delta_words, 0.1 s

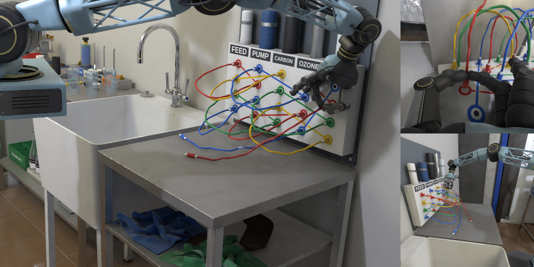R 391 386 1541, -21 92 32, -60 -38 71, 0, tips 0 -13 160, 30 98 175, 0 9 162, -30 98 175. Base. Camera 1436, 1 30 95, 100 -5 0

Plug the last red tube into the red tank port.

R right 5 up 8 away 5 tipaway 2 tipright 3 open 1t500524482i500497501m500465470r500499501 B500500500
